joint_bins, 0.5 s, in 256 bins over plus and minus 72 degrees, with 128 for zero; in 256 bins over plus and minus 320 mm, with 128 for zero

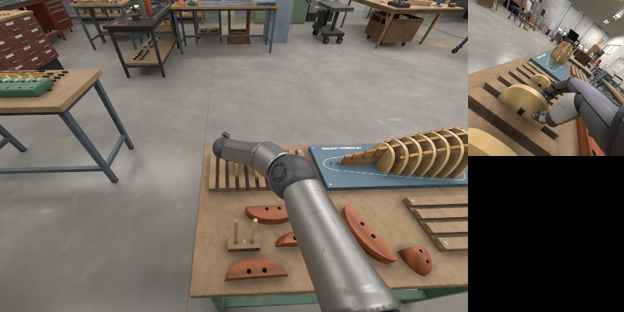R joints 96 -4 39 48 -94 -84 147, 637 -111 81, 29 -18 -94, 0 -98 19, 26, tips 12 20 105, 20 58 105, 5 59 105, -8 34 55. Torso joints 834. Base. Camera 132 -3 647, 69 -2 -72, -3 -100 0

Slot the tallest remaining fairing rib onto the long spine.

128 128 128 128 128 128 128 35 128 131 128 128 125 128 128 125 128 128 128 128 128 128 128 128
